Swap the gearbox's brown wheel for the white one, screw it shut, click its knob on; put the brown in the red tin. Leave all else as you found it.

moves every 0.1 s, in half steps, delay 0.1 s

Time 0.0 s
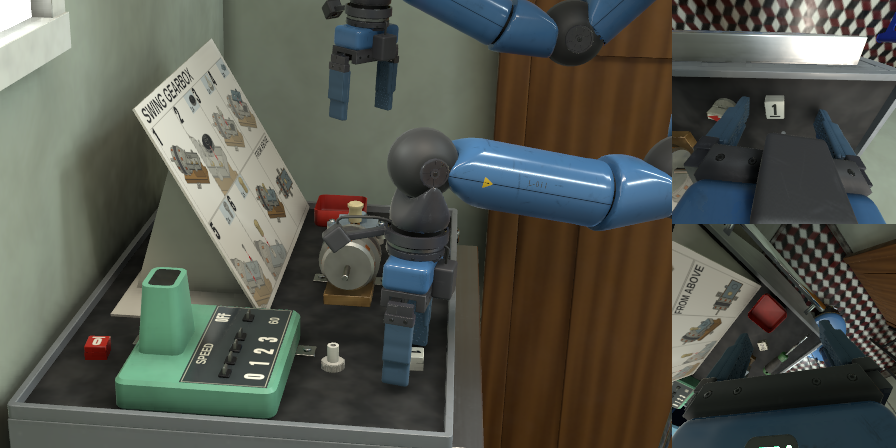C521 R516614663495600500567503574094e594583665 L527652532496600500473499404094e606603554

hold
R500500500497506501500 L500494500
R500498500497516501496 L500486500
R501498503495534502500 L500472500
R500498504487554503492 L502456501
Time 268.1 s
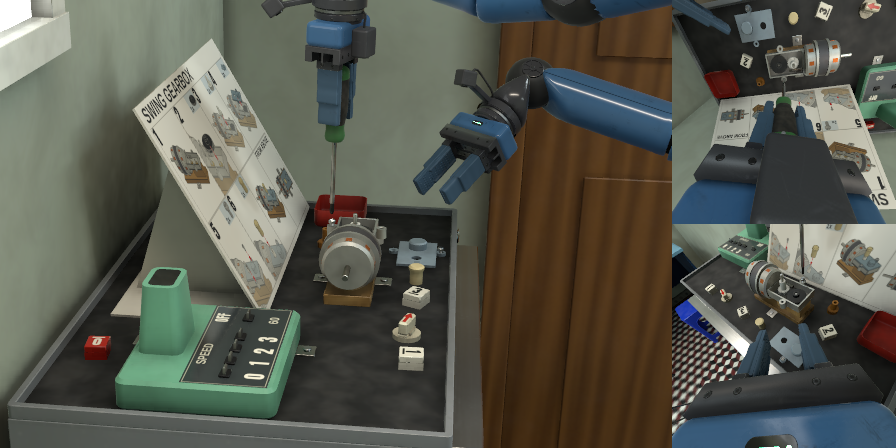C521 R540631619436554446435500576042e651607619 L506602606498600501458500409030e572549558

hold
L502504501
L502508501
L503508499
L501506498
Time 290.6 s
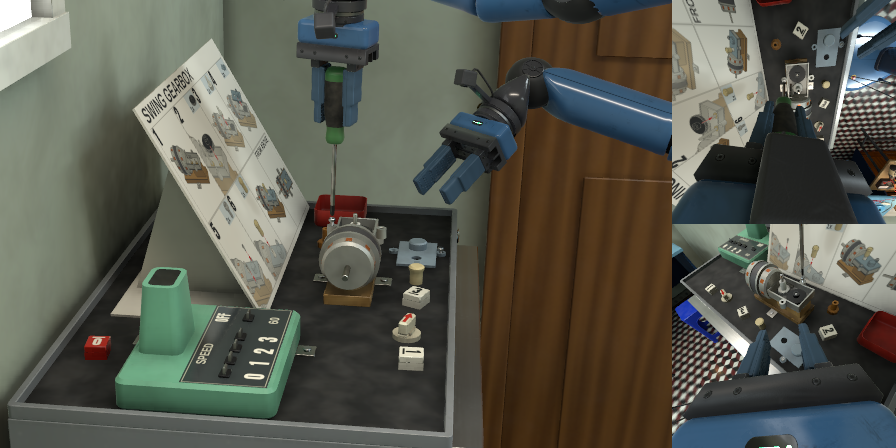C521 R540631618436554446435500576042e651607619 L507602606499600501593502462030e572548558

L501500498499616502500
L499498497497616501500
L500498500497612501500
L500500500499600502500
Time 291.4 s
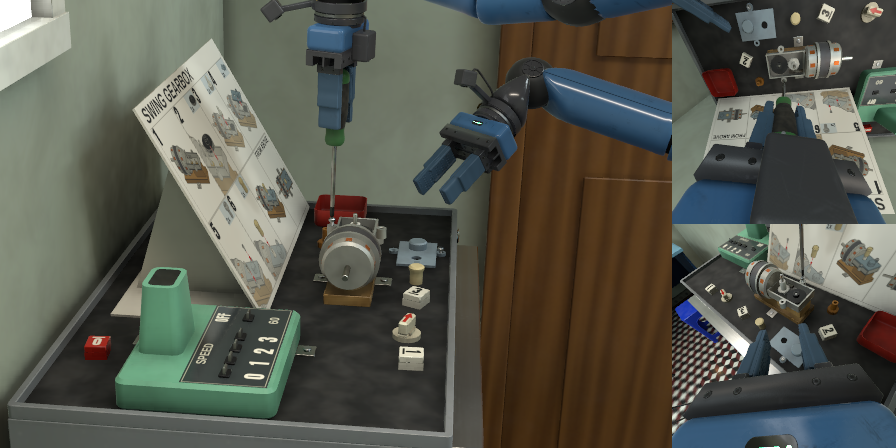C521 R540631619436554446435500576042e651607619 L507603605498600501460500408030e572549558

L504510497501458498500
L504512497501430498500
L504512497501408498500
L504512497502396496500
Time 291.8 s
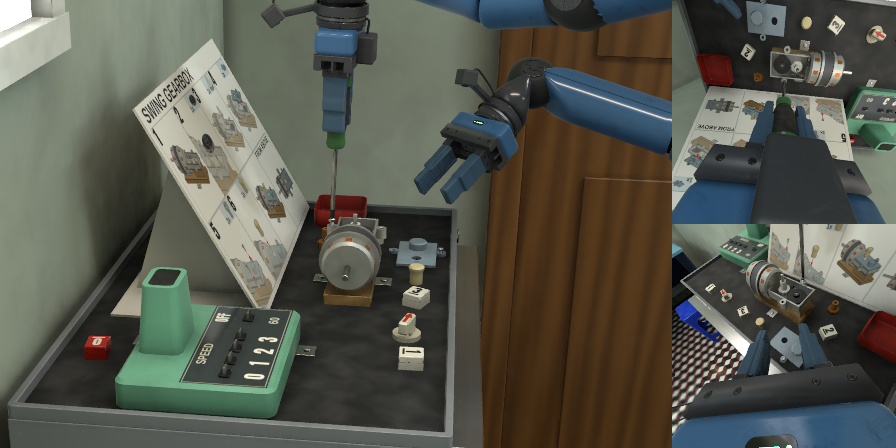C521 R540631618436554446435500576042e651607619 L507604605498600502481501402030e573550558

L503512499502390496500
L503512499500388496500
L503512499500388496500
L503512499502388496500
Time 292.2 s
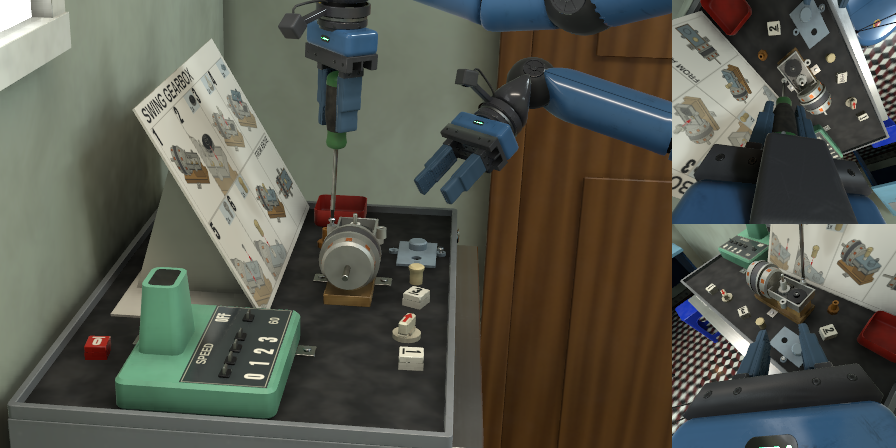C521 R540631618436554446435500576042e651607619 L507604605497600502565503424030e573551558

L504512497502388496500
R498500499 L502512496502388496500
L501512498503388495500
L501512498503388495500
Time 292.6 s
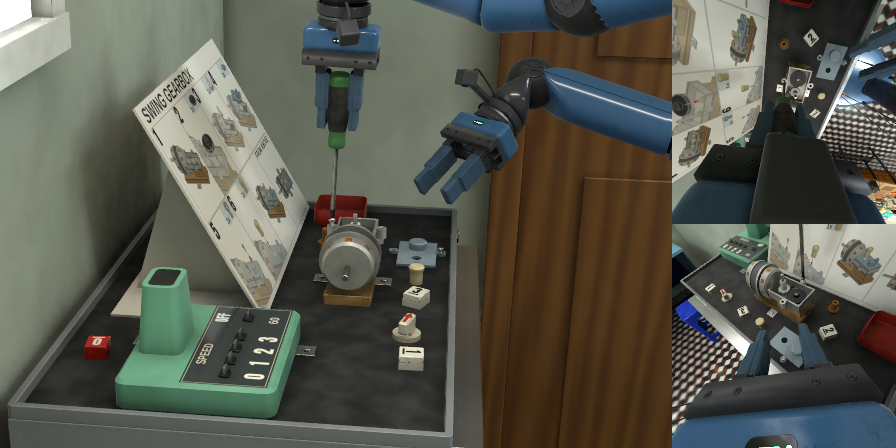C521 R540631618436554446435500576042e651607619 L507604606497600502600503498030e573551558

L503512499500388496500
L503512499500388496500
L502512496502390496500
L502510496502402496500
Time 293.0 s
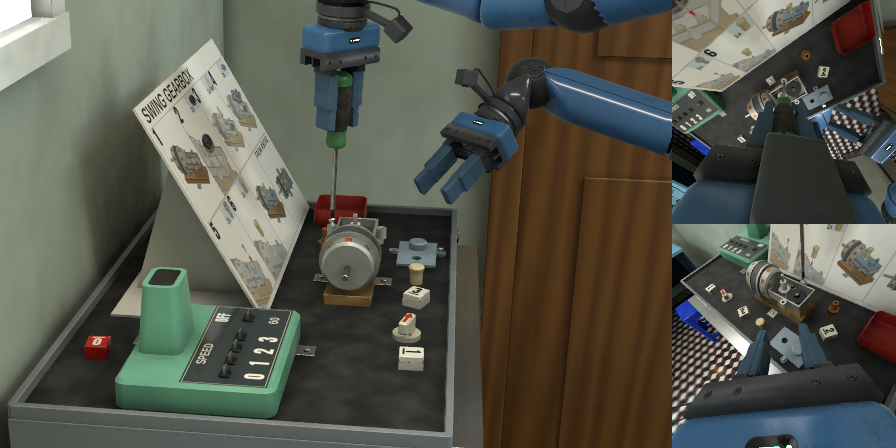C521 R540631618436554446435500576042e651607619 L507604606497600502567501574030e573550558

L501508498502420496500
L501506498500452496500
L501506498499484497500
hold
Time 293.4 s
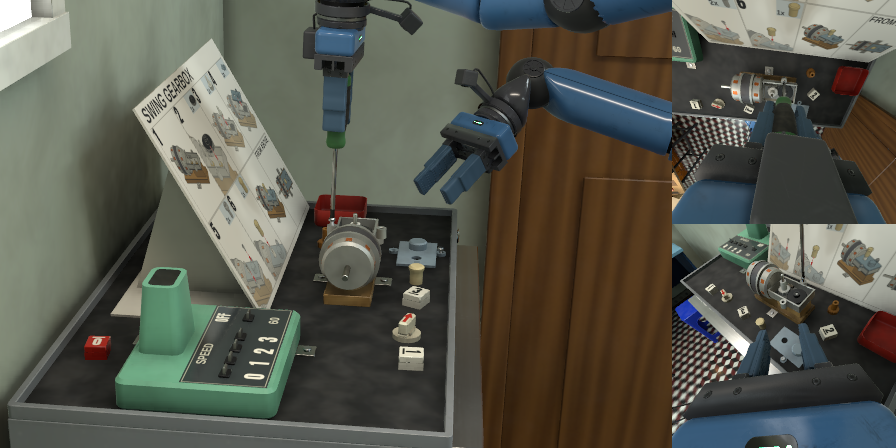C521 R540631618436554446435500576042e651607619 L507604606497600502516499599030e573550558

hold
L503504499
L501502498
L501496498
R498500499 L501488498
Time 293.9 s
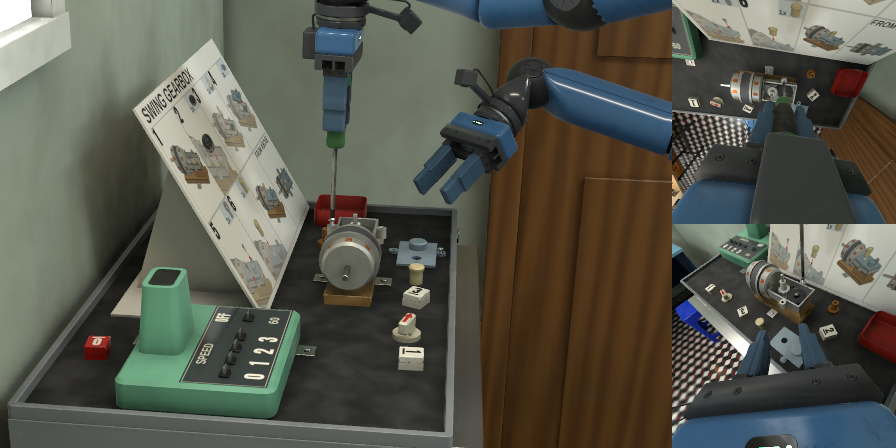C521 R540631618436554446435500576042e651607619 L507604606497600502515499599030e573550558

R493500496503500495500 L503480499
R488500494506502488497 L503476499
R472502488513504480500 L500476496502496501500
R459502484517506471500 L498478486504490505500
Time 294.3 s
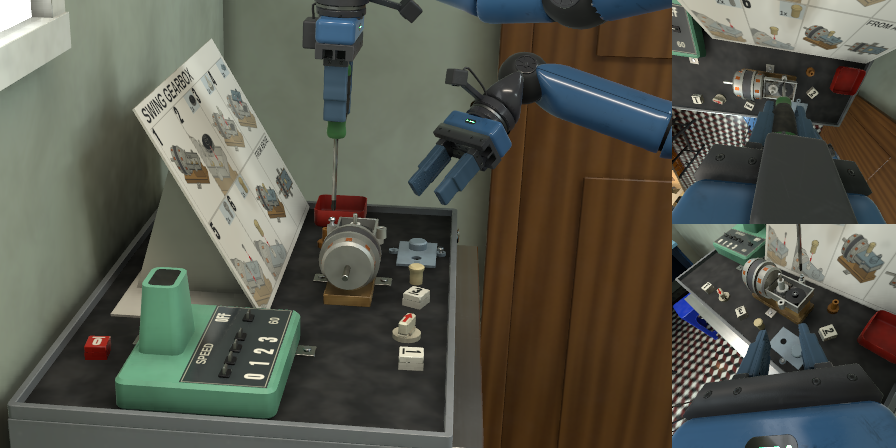C521 R538631617439560448436502577042e648607620 L507600606498600501515499599030e573549558

R449504481519508463500 L496486469510482512500
R444504478524510458493 L494492454517472515500
R445502476525512459500 L493498438522464518500
R448498478526512462496 L495500426528456521500
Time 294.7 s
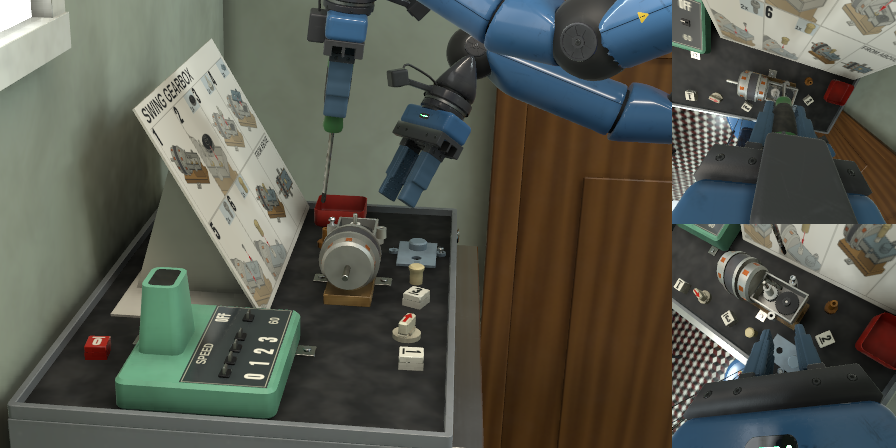C521 R526632613457583463442507582032e631602621 L506597598487599510498489599030e576562552

R447498480526512462500 L497500418534452522500
R446496479527512460497 L497500413539450520500
R449496481527512464500 L495500417541454516500
R456496485523512472500 L494498423540460514500
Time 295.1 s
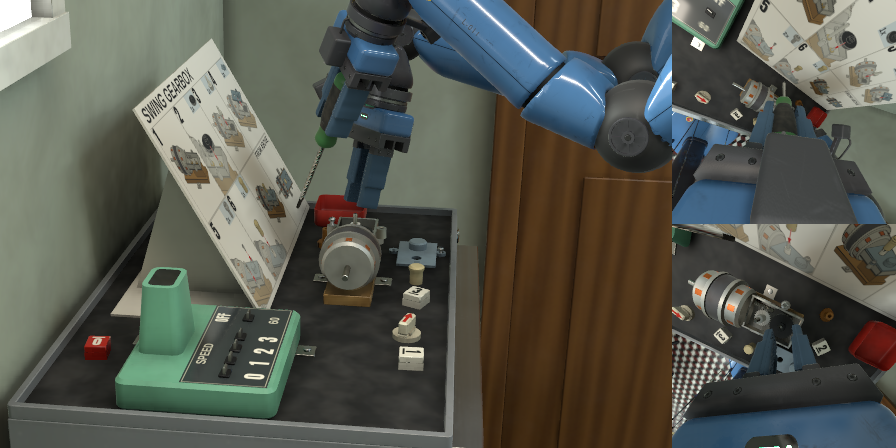C521 R515632609479596482451506587025e606589617 L505597582468591525470465589030e586583536

R464498486520510474500 L494498428538462513500
R474496489516506481500 L497498427544462511500
R486496493510504489500 L498498429545466509500
R496498498505502496500 L500498446532476507500
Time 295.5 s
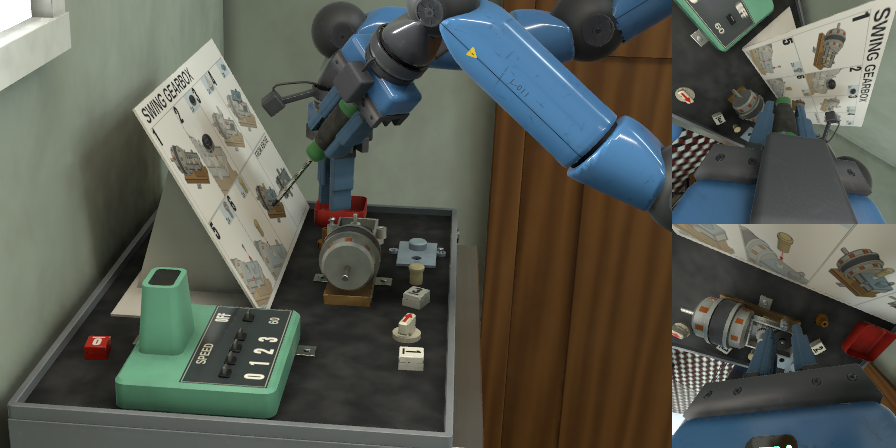C521 R506631606499600499459501591025e588570611 L503597563448574542450433555030e598595522

L501496467520486505500
L500498487508494502500
L500500500
L498500504500500500500
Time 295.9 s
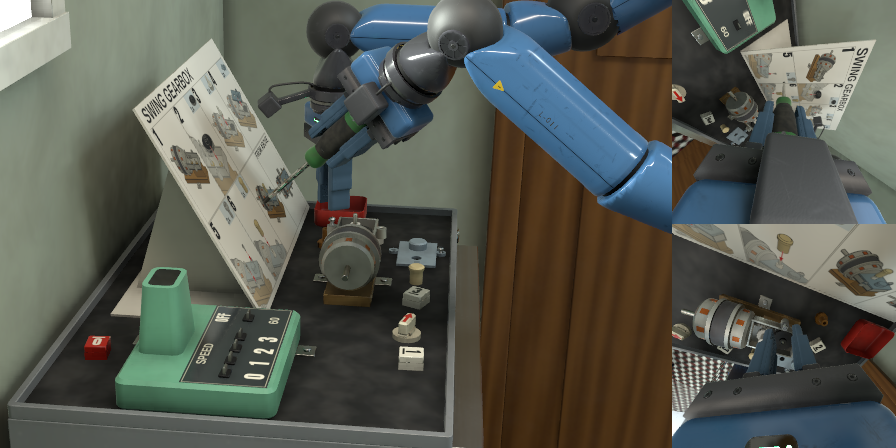C521 R506631605500600500459500591025e585566610 L504596556442567546447426541030e604599516

hold
hold
hold
hold
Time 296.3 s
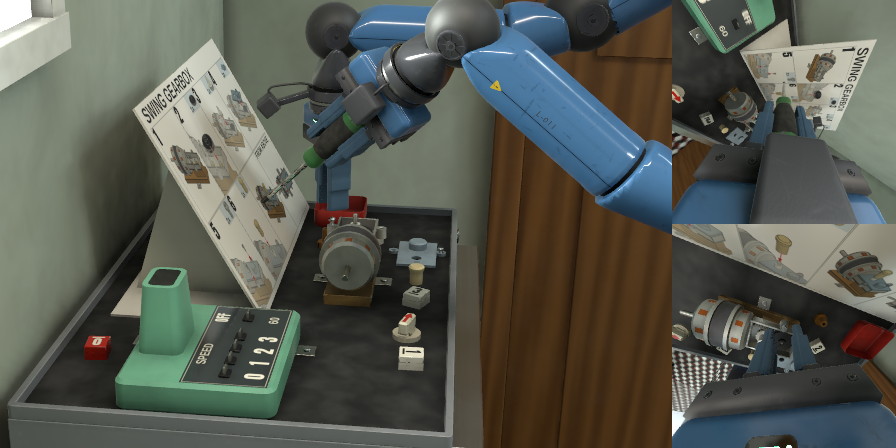C521 R506631606500600500459500591025e585566610 L503597557442567546447426541030e604599516

hold
R502504501500500500497
R500508500500502500495
R500514500500504500500
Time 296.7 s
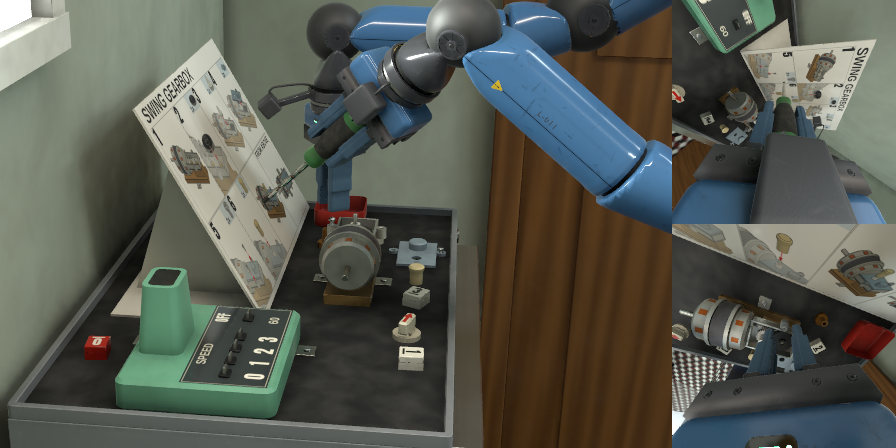C521 R506632606500600500459500591024e585566610 L503596557442567546447426541030e604599516

R501518498500504500500
R503518499500504500500
R501514498
R500512500
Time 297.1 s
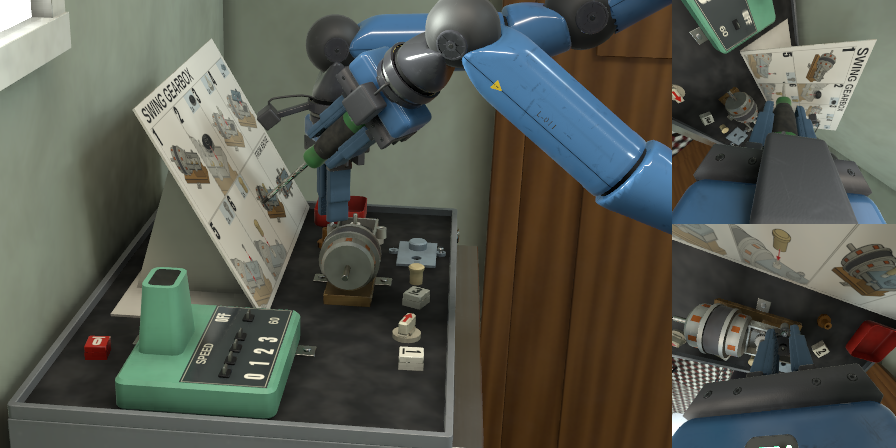C521 R506636605500600500462500593020e585565610 L503596557442567546447426541030e604599516

R500508500
hold
hold
R502498501500500500480
hold
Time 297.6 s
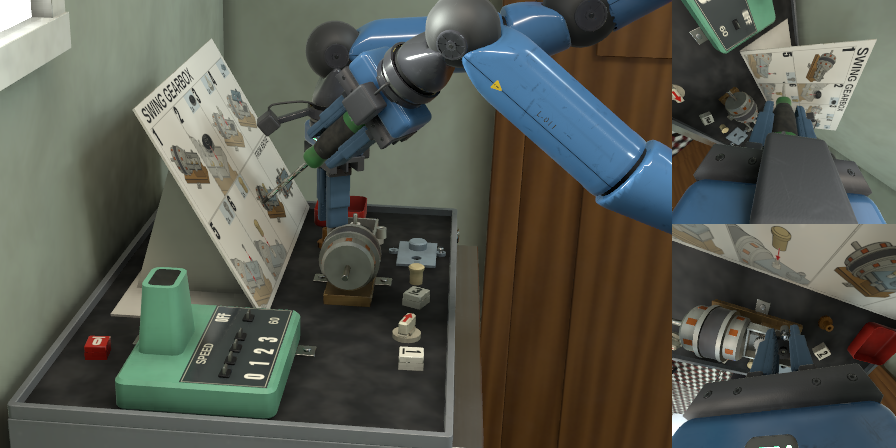C521 R506637605500600500462500593020e584565610 L503596557442567546447426541030e604599516

hold
hold
hold
hold
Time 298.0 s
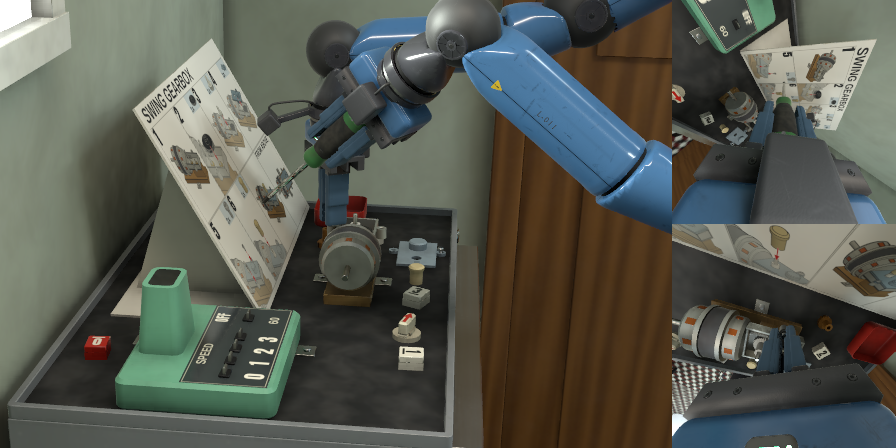C521 R506637606500600500462500593008e585565610 L503596557442567546447426541030e604599516

hold
hold
R501500498500482500500
R501500498500460500500
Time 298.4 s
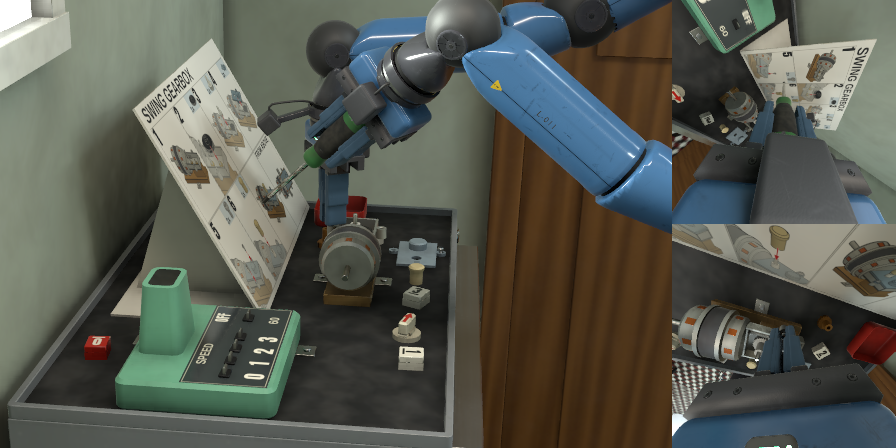C521 R506637606500600500462500593008e585565610 L503596557442567546447426541030e604599516

R501500498499438502500
R501500498499418502500
R502500496500408500500
R502500496501402498500
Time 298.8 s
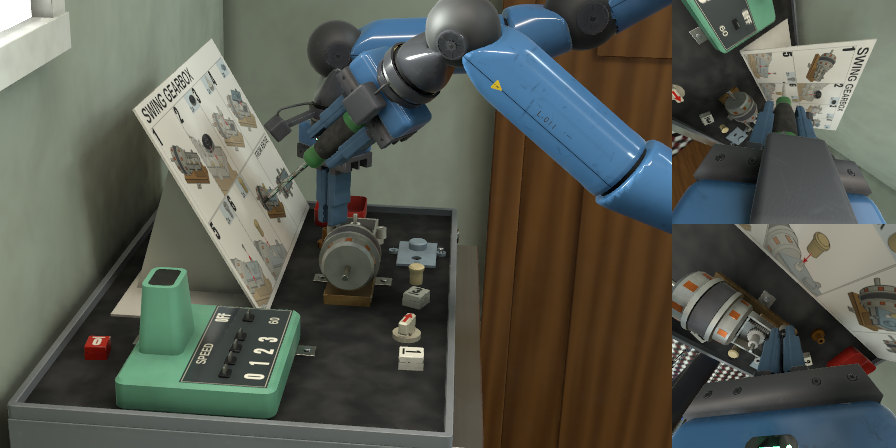C521 R506637606499600500425500567008e585566610 L503596557442567546447426541030e604599516

R502500496498400499500
R502500496498400499500
R502500496500400500500
R504500497500400500500
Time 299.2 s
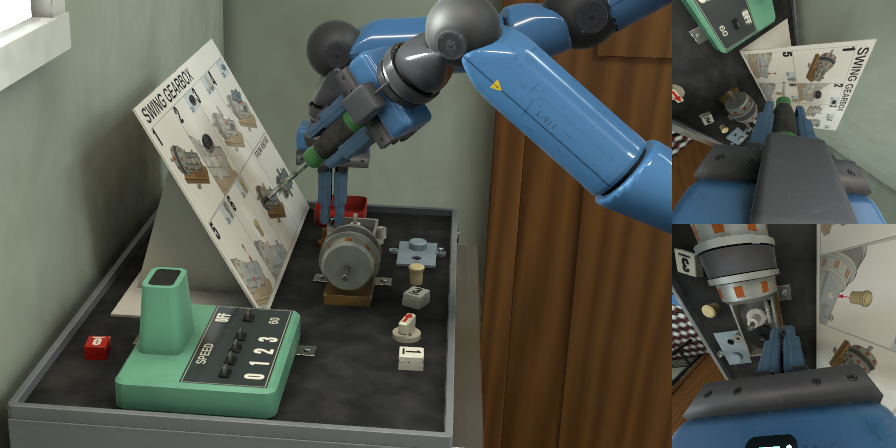C521 R506637606500600500400500497008e585565610 L503596557442567546447426542030e604599516

R504500497500400500500
R505500496499402497500
R505500496499402497500
R505500496500400500500
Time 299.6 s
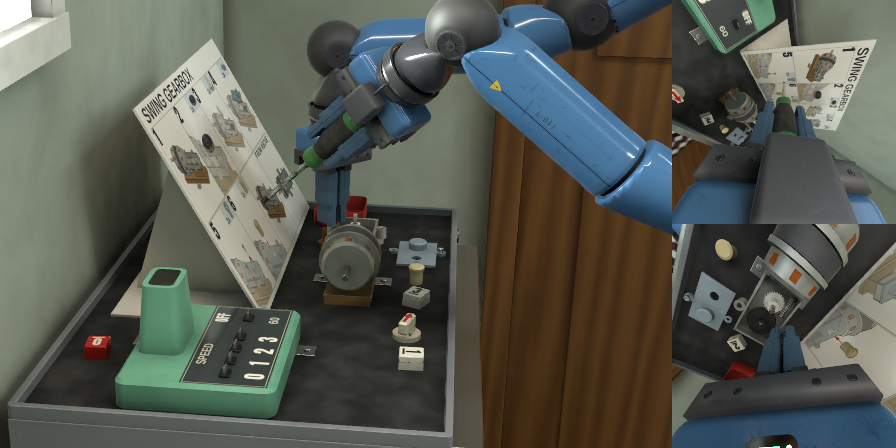C521 R506637606499600500424500436008e585565610 L503597557442567546447426541030e604599516

R504500497500400500500
R504500497501400498500
R505500498501400498500
R505500498499400497500
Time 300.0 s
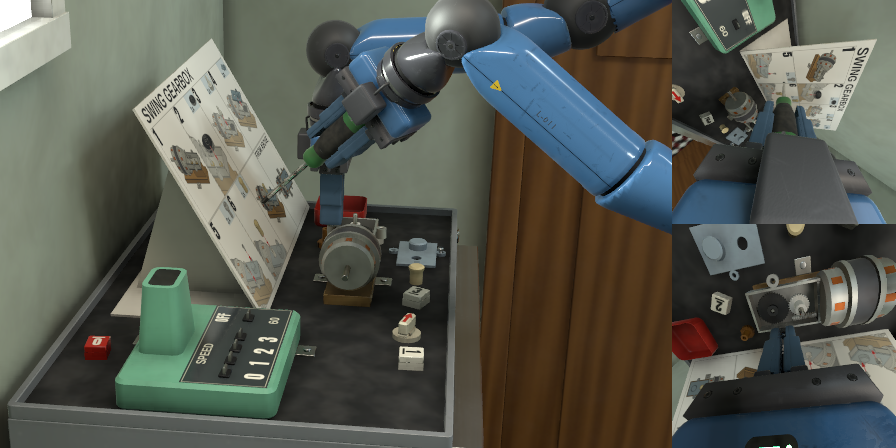C521 R505637606499600500499500400008e585565610 L503596557442567546447426541030e604599516

R505500498499400497500
R505500498500400500500
R503500499500402500500
R503500499501404498500
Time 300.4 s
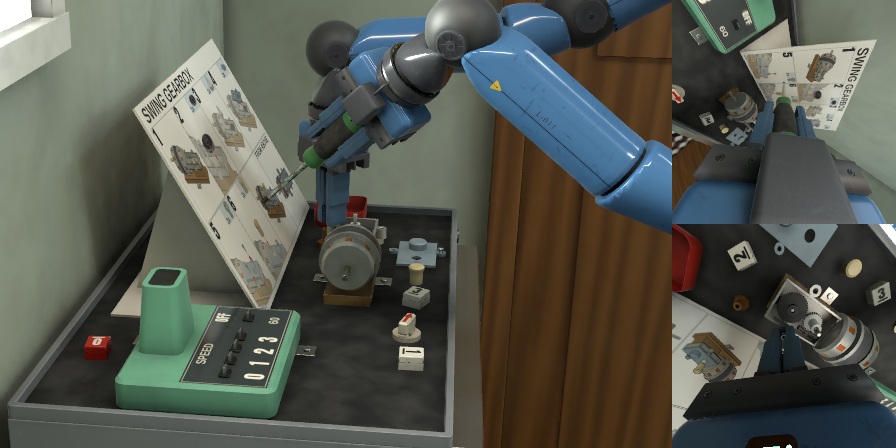C521 R506637606500600500561500421008e585566610 L503597557442567546447426541030e604599516

R503500499500412500500
R503500499500430500500
R503498499500460500500
hold
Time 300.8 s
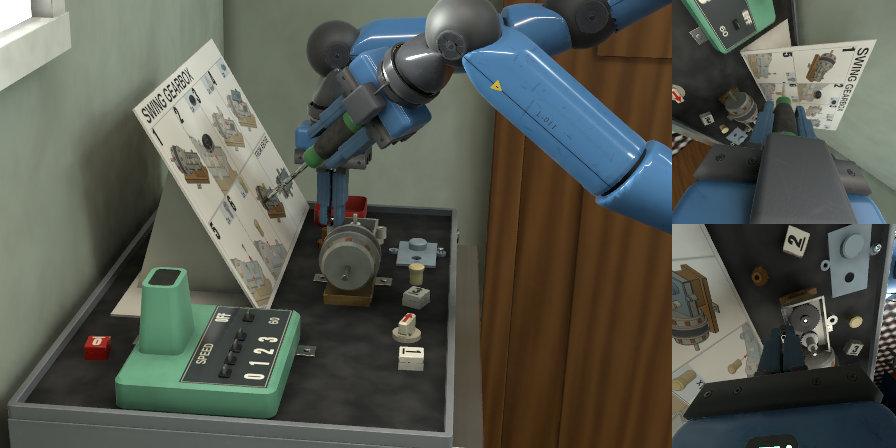C521 R506637605500600500599500484008e585565610 L503596557442567546447426541030e604599516

R503496499
R502494501
hold
hold
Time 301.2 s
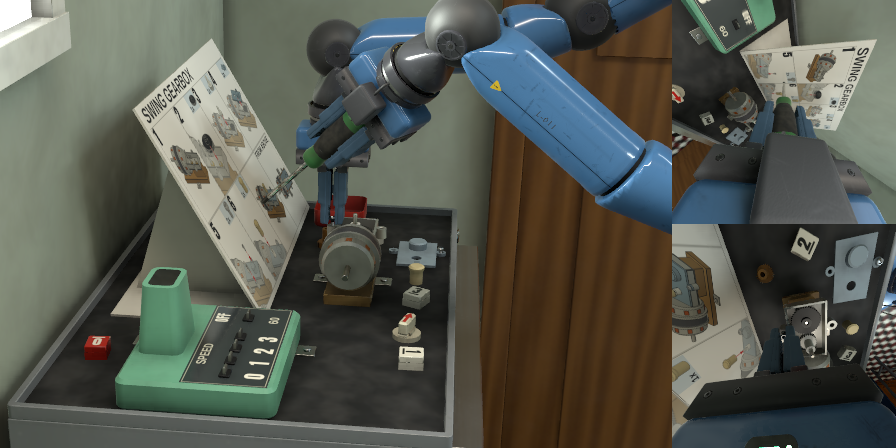C521 R506637605500600500599500490008e585566610 L503597557442567546447426541030e604599516

R502498501500500500500
hold
R500500500
hold
hold
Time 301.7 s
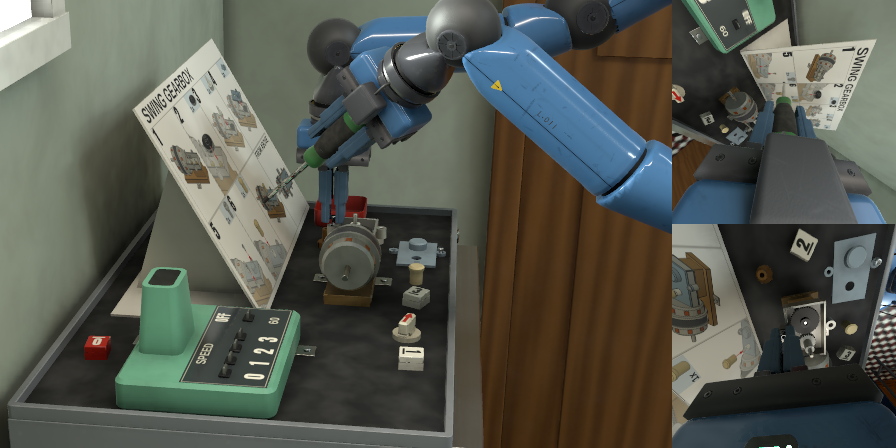C521 R506637606500600500599500490008e585566610 L503596557442567546447426541030e604599516

R501492498
R502486501
R504478502
R506472505
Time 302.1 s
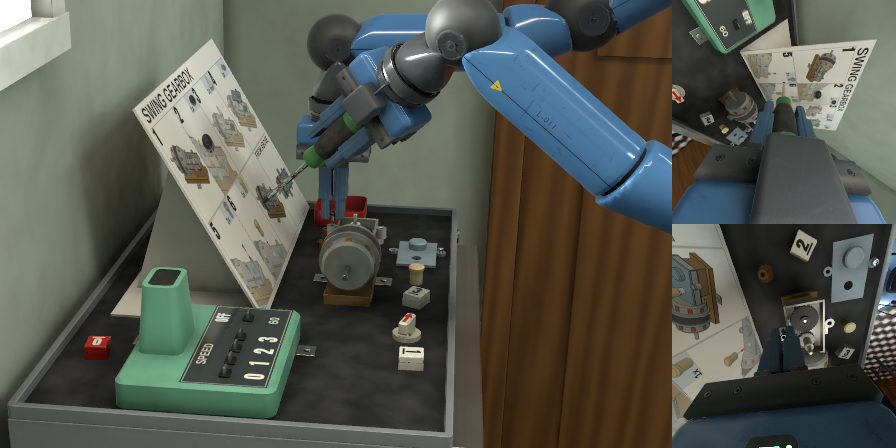C521 R506635606500600500599500490008e585566610 L503596557442567546447426541030e604599516

R512474515
R520482526
R529488535
R537494541
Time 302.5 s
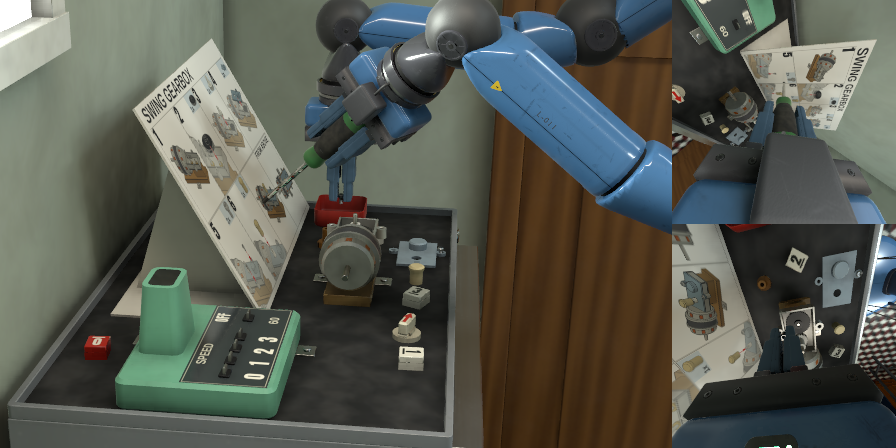C521 R509630610500600500599500490008e589571612 L503596557442567546447426541030e604599516

R543502540
R541506534
R537512524
R536516514
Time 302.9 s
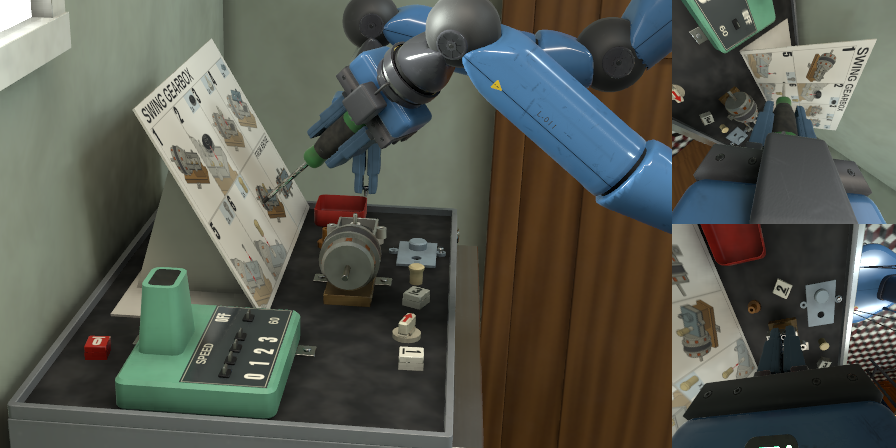C521 R518630618499600500599500490008e597581616 L503596557442567546447426541030e604599516

R533520506
R530524499
R526528497
R519530498
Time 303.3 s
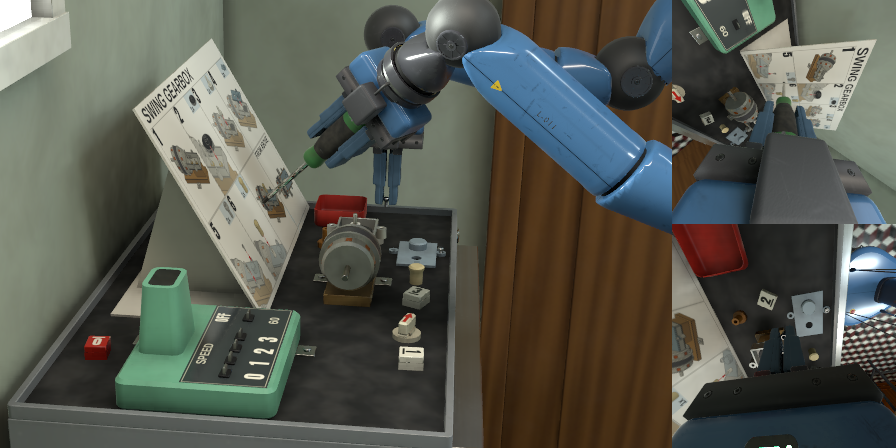C521 R525635619500600500599500489008e604587616 L503596557442567546447426541030e604599516

R512532499
R509534500
R504532500
R501530498
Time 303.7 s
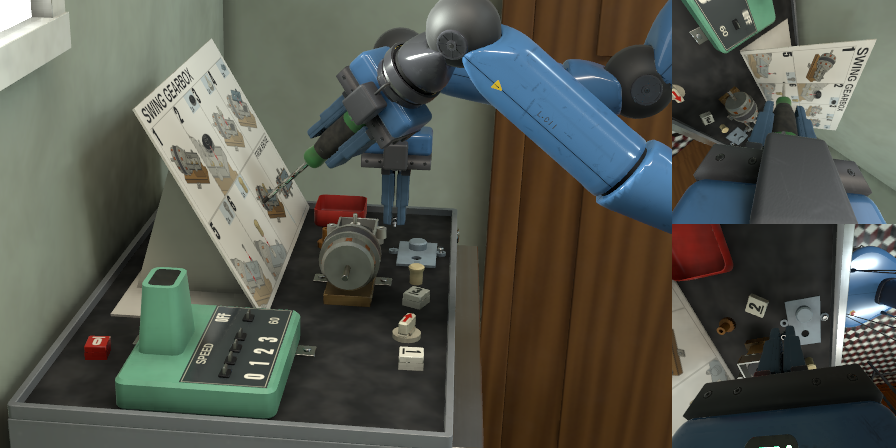C521 R528643619500600500599500490008e607590616 L503596557442567546447426541030e604599516

R501522498
R500514500
hold
hold
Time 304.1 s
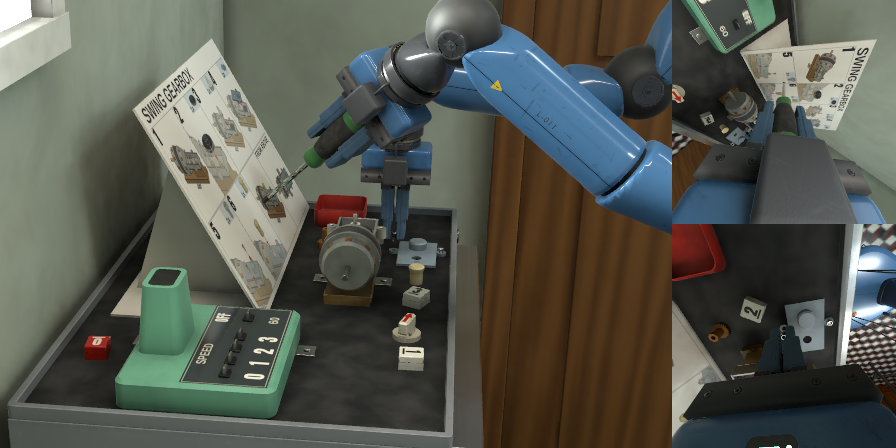C521 R528647619500600500599500490008e608590616 L503596557442567546447426541030e604599516

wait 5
R503500499
R501504498
R500506500
R500508500
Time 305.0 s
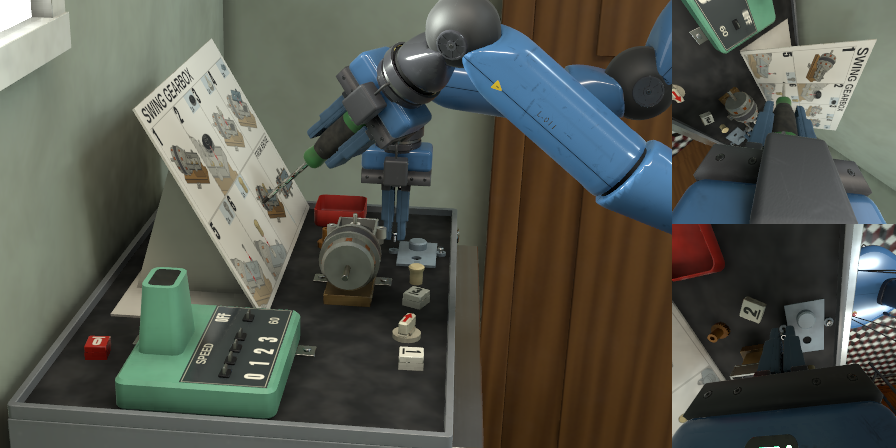C521 R528648619500600500599500490008e608590616 L503596557442567546447426541030e604599516

R500508500
R501508498
R501506498
R501504498
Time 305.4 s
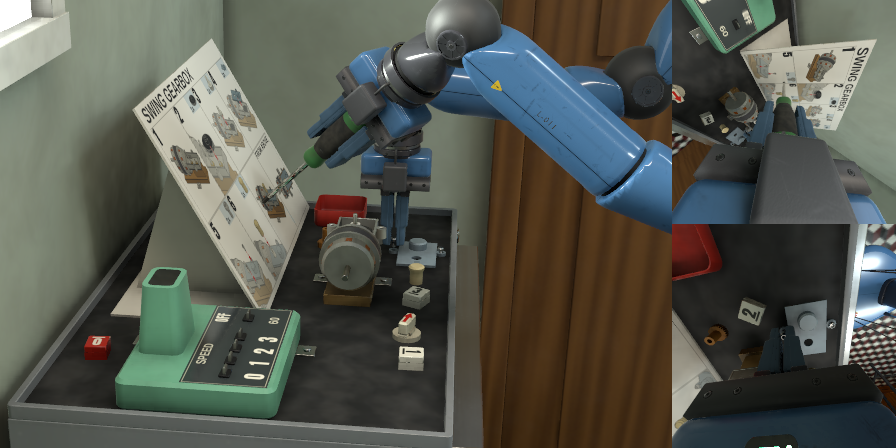C521 R528649618500600500599500490008e608590616 L503596557442567546447426541030e604599516

R500504500
hold
R500502500
hold
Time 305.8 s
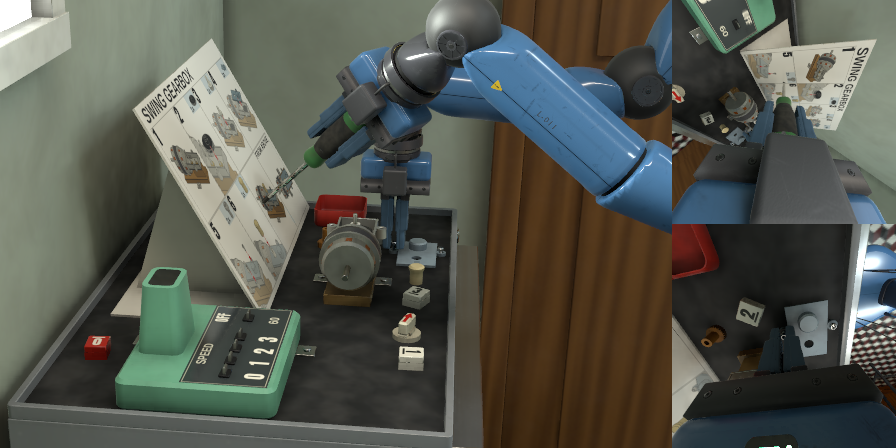C521 R528651618500600500599500490008e608590616 L503596557442567546447426541030e604599516

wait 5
R502500501
R502502501
R500504500
R500504500
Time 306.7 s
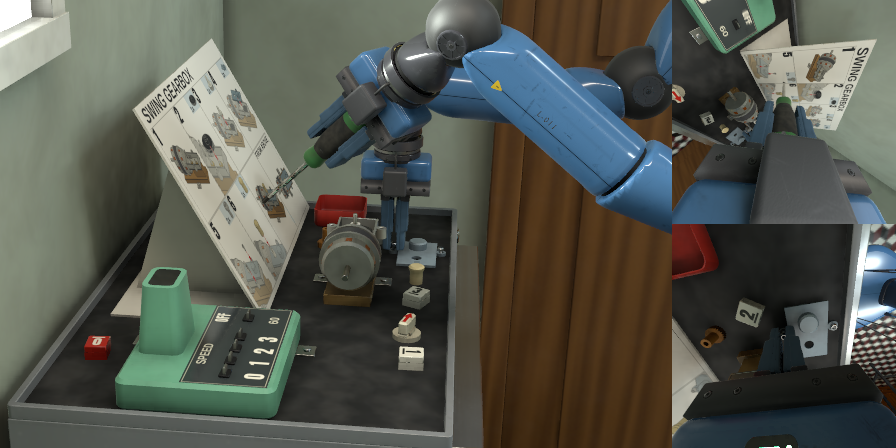C521 R528651618500600500599500490008e608590616 L503596557442567546447426541030e604599516

hold
R500502500
hold
hold
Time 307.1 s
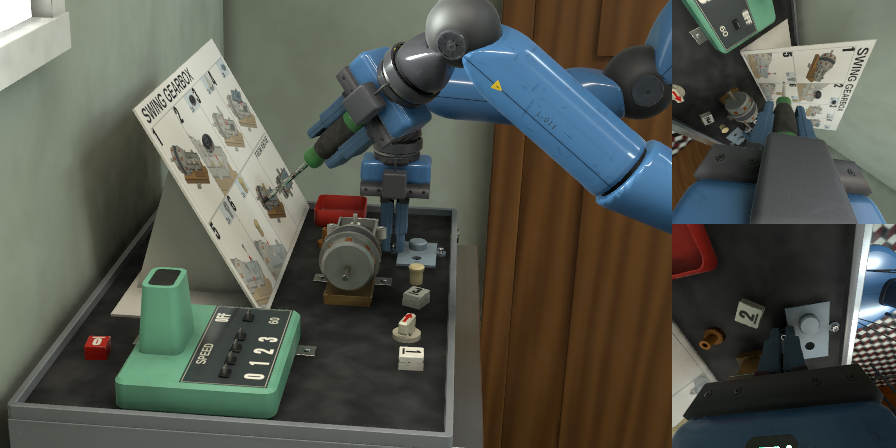C521 R528652618500600500599500490008e607590616 L503596557442567546447426541030e604599516

hold
R502500501500500500510
R502500501500500500508
hold
R501500498
hold
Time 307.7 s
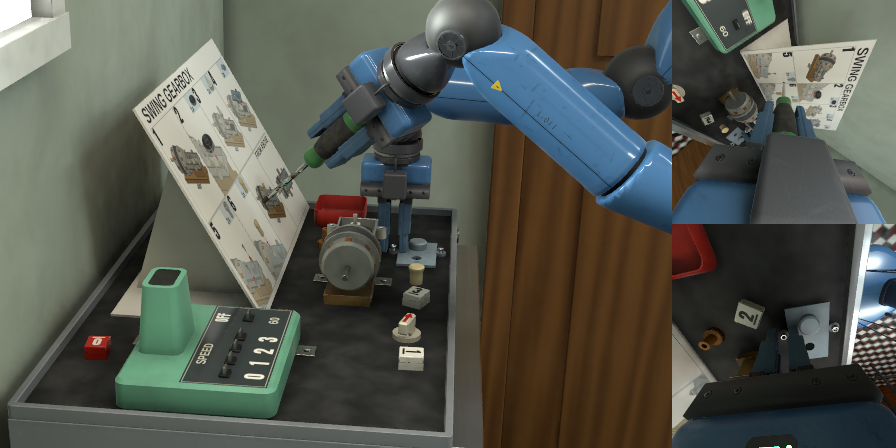C521 R528652619500600500599500489016e608590616 L503596557442567546447426541030e604599516

R500498500
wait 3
R500496500
R500490500
R502482501
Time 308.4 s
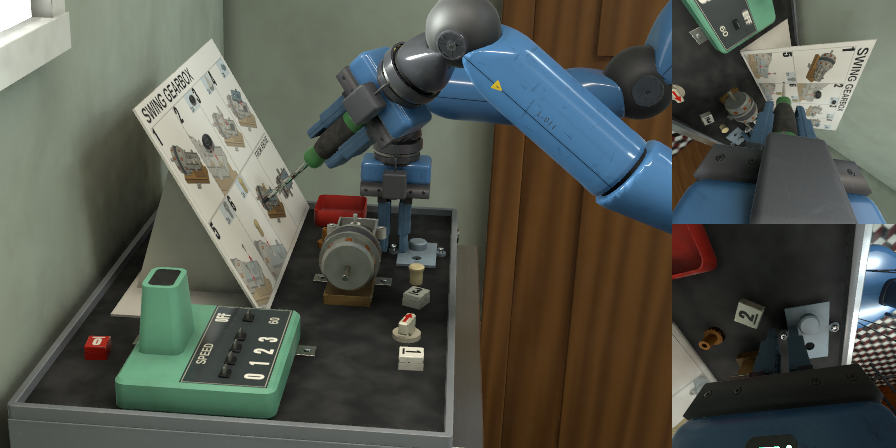C521 R528652618500600500599500489016e608590616 L503596557442567546447426541030e604599516

R503476499500502500500
R503474499500510500500
R503474499500522500503
R504478502500538500500
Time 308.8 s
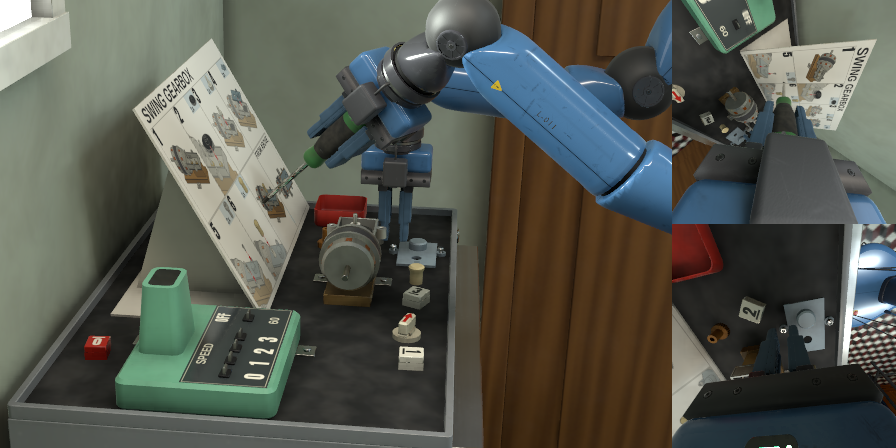C521 R528647618500600500599500486016e608590616 L503596557442567546447426541030e604599516

R506482501500554500500
R508488502500570500500
R508490502500582500504
R510492503500588500500
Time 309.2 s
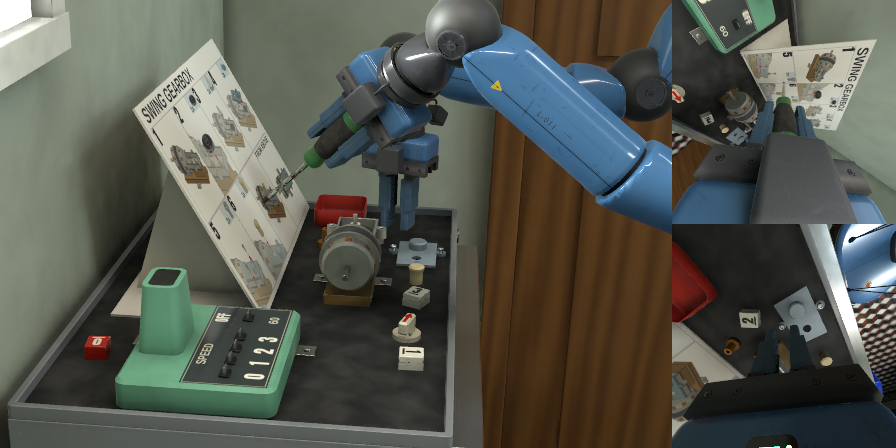C521 R529643619500600500589500455019e609591616 L503596557442567546447426541030e604599516

R510492503500588500500
R510492503498588499500
R508492502498588499504
R508494502500588500500
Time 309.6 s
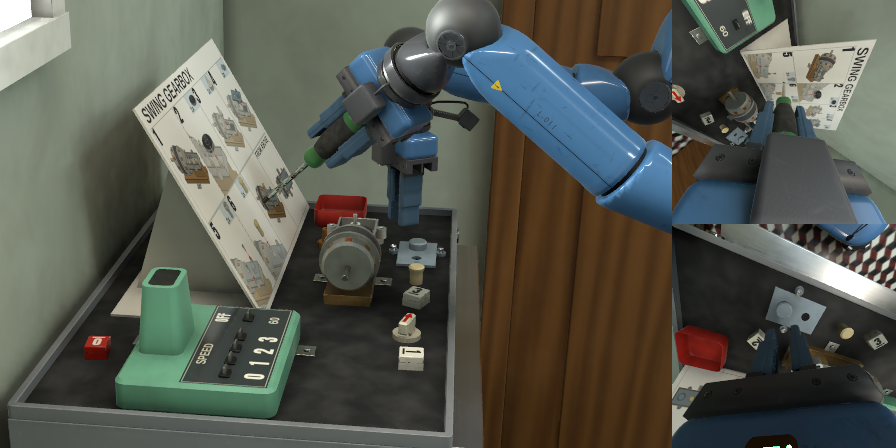C521 R531641619500600500534500406021e610592616 L503596557442567546447426541030e604599516

R508492502500590500500
R510492503500590500500
R510492503500588500503
R508492502500588500500
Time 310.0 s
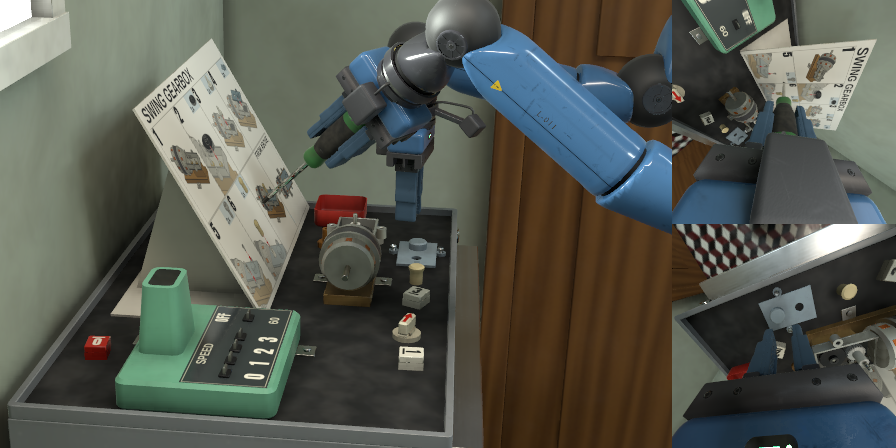C521 R533640620500600500466500406025e612593617 L503596557442567546447426541030e604599516

R509492500500590500500
R510492503500590500500
R510494503500586500500
R508494502500584500500
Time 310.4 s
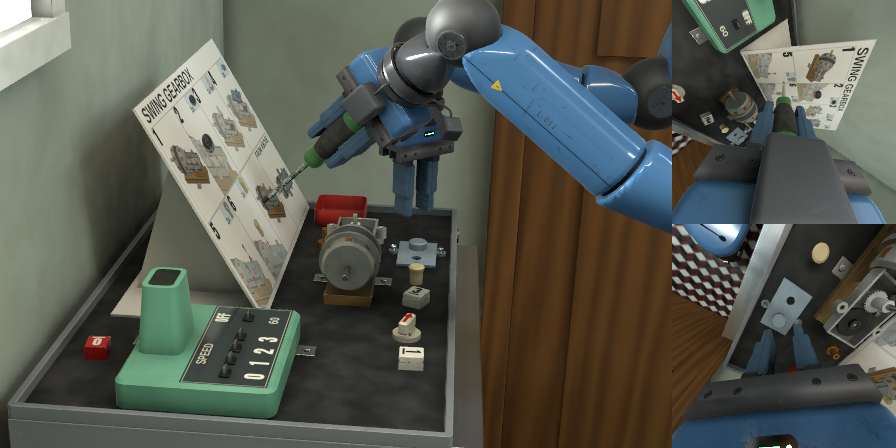C521 R534638620500600500419500442028e613594617 L503596557442567546447426541030e604599516

R508492502500578500503
R506494501500556500500
R504496500500534500500
R502498501500516500500
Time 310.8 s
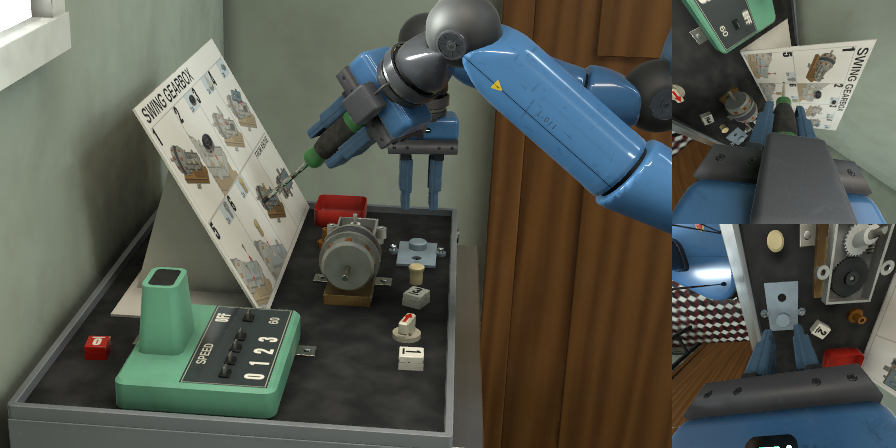C521 R536637621500600500400500502031e614595617 L503596557442567546447426541030e604599516

hold
hold
hold
R501504498
R501512498500502500500
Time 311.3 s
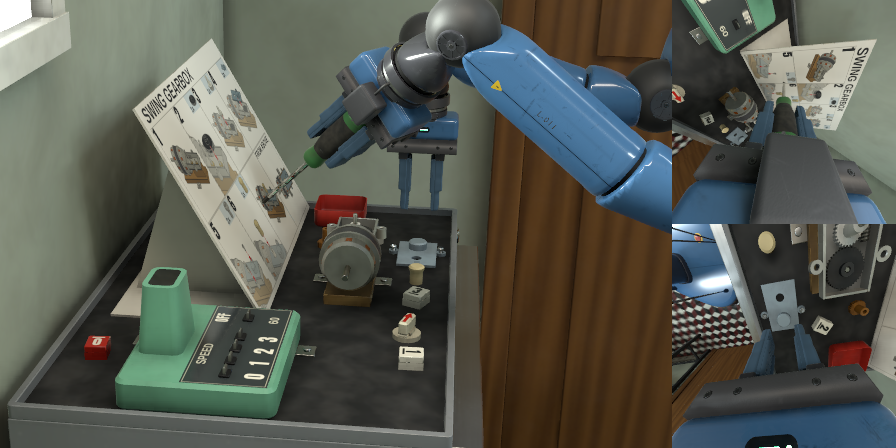C521 R536637621500600500400500510031e614595617 L503596557442567546447426541030e604599516

R502524501
R502532501
R502538501500502500500
R502542501
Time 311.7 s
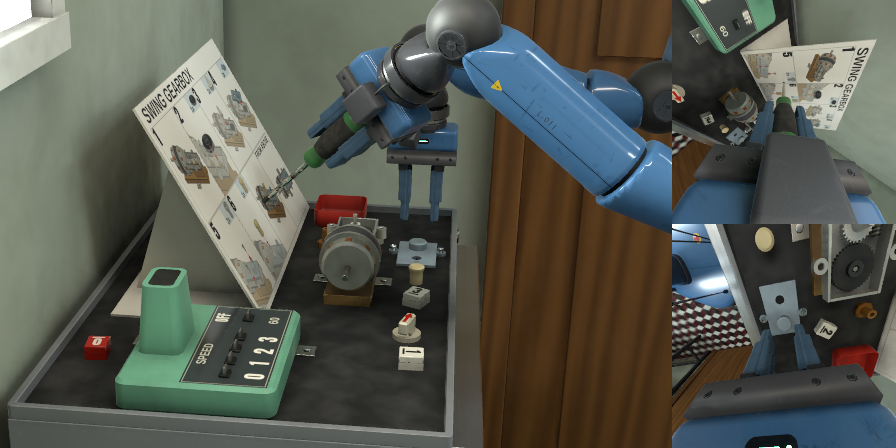C521 R536641621500600500401500511031e615595617 L503596557442567546447426541030e604599516

R502536501
R500528500499502502500
R500522500
R500516500500500500500
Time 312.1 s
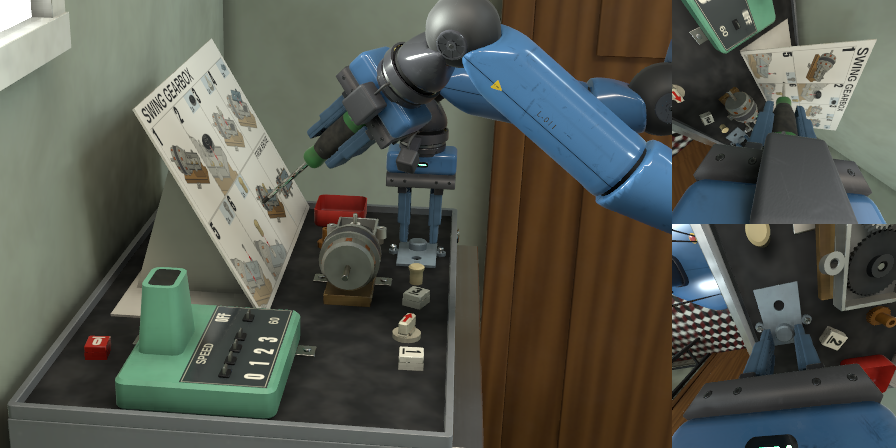C521 R536650621500600500401500512031e616596617 L503596557442567546447426541030e604599516

R500510500
R500504500
hold
R501504498500500500470
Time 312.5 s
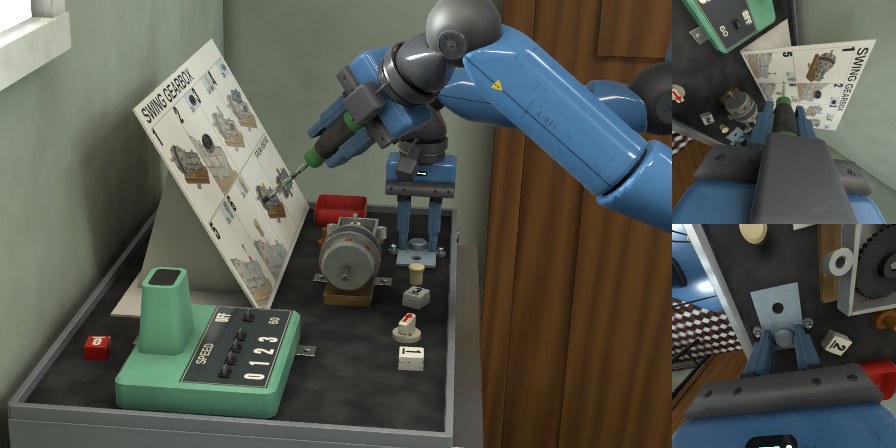C521 R536652621500600500401500512031e616596617 L503596557442567546447426541030e604599516

hold
hold
R502504501
hold
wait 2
